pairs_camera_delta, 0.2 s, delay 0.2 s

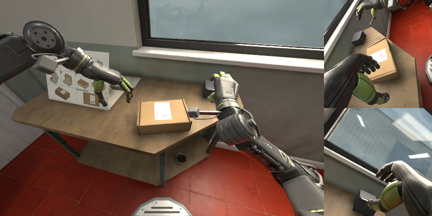R 199 -77 463, 8 -13 99, 18 -97 -15, 59, tips 15 10 125, 21 84 125, 4 84 126, -12 85 122, -28 87 109. L -161 -25 409, 1 75 66, -95 21 -22, 66, tips 15 -6 125, 21 -87 125, 4 -87 126, -13 -87 122, -27 -89 109. Base. Head 0 44. Camera 461, 0 -72 -69

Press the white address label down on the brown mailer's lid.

done
